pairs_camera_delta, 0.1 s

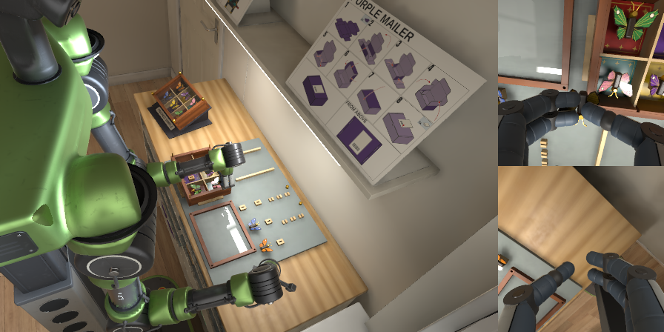R 40 385 1029, -11 65 75, -33 69 -64, 14, tips 0 -16 146, 12 15 147, -12 15 147. L -102 71 1353, -8 69 72, -44 -67 60, 1, tips 0 9 129, 12 -9 131, -12 -9 131. Base. Camera 1982, 11 -65 -75

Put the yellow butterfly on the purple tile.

R: position x=+0 y=+0 z=+0 grip=-1 thumb thumb_x=+0 thumb_y=+0 thumb_z=+0 index index_x=+0 index_y=+0 index_z=+0 middle middle_x=+0 middle_y=-1 middle_z=+0 | L: position x=-55 y=-29 z=+16 rotation rx=+0.3 ry=-0.2 rz=+0.7 grip=-1 thumb thumb_x=+0 thumb_y=-3 thumb_z=-2 index index_x=+0 index_y=+3 index_z=-1 middle middle_x=+0 middle_y=+3 middle_z=-1 | base forward=+0 left=+0 turn_left=+0.0
